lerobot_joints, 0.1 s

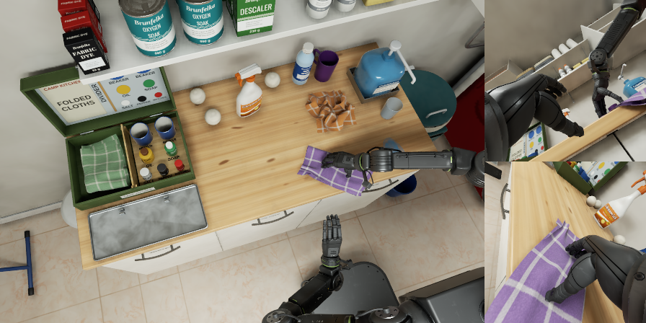R joints 87 16 -102 83 70 -41 30, 565 68 912, 1 2 -100, 67 74 2, 81, tips 13 -7 103, 18 89 104, 3 90 105, -11 90 103, -24 88 86. L joints 19 58 -84 117 -105 -81 129, 392 163 926, 96 -25 -10, -10 2 -99, 71, tips 13 3 105, 18 -81 105, 3 -81 105, -10 -81 102, -23 -80 90. Torso joints 721. Base. Camera 270 540 2077, 35 -12 -93, -30 -95 1
{"right_j1.pos": 86.6, "right_j2.pos": 15.8, "right_j3.pos": -102.4, "right_j4.pos": 83.0, "right_j5.pos": 69.9, "right_j6.pos": -41.3, "right_j7.pos": 30.1, "right_grip.pos": 100, "right_thumb_x.pos": 13.3, "right_thumb_y.pos": -7.4, "right_thumb_z.pos": 102.9, "right_index_x.pos": 17.9, "right_index_y.pos": 89.5, "right_index_z.pos": 104.1, "right_middle_x.pos": 3.3, "right_middle_y.pos": 89.5, "right_middle_z.pos": 105.3, "right_ring_x.pos": -10.7, "right_ring_y.pos": 90.0, "right_ring_z.pos": 102.6, "right_little_x.pos": -24.0, "right_little_y.pos": 87.7, "right_little_z.pos": 85.8, "left_j1.pos": 18.9, "left_j2.pos": 58.0, "left_j3.pos": -84.3, "left_j4.pos": 117.0, "left_j5.pos": -105.1, "left_j6.pos": -81.0, "left_j7.pos": 129.4, "left_grip.pos": 88, "left_thumb_x.pos": 12.8, "left_thumb_y.pos": 2.8, "left_thumb_z.pos": 104.7, "left_index_x.pos": 17.8, "left_index_y.pos": -80.8, "left_index_z.pos": 105.1, "left_middle_x.pos": 3.5, "left_middle_y.pos": -80.8, "left_middle_z.pos": 105.2, "left_ring_x.pos": -10.4, "left_ring_y.pos": -81.1, "left_ring_z.pos": 102.5, "left_little_x.pos": -23.0, "left_little_y.pos": -80.0, "left_little_z.pos": 89.8, "t1.pos": 720.6, "forward.pos": 0.0, "left.pos": 0.0, "turn_left.pos": 0.0}

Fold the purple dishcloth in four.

{"right_j1.pos": 86.7, "right_j2.pos": 15.1, "right_j3.pos": -102.6, "right_j4.pos": 83.1, "right_j5.pos": 67.3, "right_j6.pos": -42.8, "right_j7.pos": 34.9, "right_grip.pos": 100, "right_thumb_x.pos": 14.4, "right_thumb_y.pos": -6.9, "right_thumb_z.pos": 103.0, "right_index_x.pos": 17.9, "right_index_y.pos": 89.6, "right_index_z.pos": 104.2, "right_middle_x.pos": 2.6, "right_middle_y.pos": 89.2, "right_middle_z.pos": 105.8, "right_ring_x.pos": -10.6, "right_ring_y.pos": 89.9, "right_ring_z.pos": 102.6, "right_little_x.pos": -23.9, "right_little_y.pos": 87.8, "right_little_z.pos": 85.7, "left_j1.pos": 18.9, "left_j2.pos": 58.0, "left_j3.pos": -84.3, "left_j4.pos": 117.0, "left_j5.pos": -105.0, "left_j6.pos": -80.9, "left_j7.pos": 129.4, "left_grip.pos": 88, "left_thumb_x.pos": 12.9, "left_thumb_y.pos": 2.7, "left_thumb_z.pos": 104.7, "left_index_x.pos": 17.7, "left_index_y.pos": -80.9, "left_index_z.pos": 105.1, "left_middle_x.pos": 3.6, "left_middle_y.pos": -80.5, "left_middle_z.pos": 105.1, "left_ring_x.pos": -10.4, "left_ring_y.pos": -81.3, "left_ring_z.pos": 102.5, "left_little_x.pos": -23.2, "left_little_y.pos": -81.1, "left_little_z.pos": 89.6, "t1.pos": 720.4, "forward.pos": 0.0, "left.pos": -0.1, "turn_left.pos": 0.0}
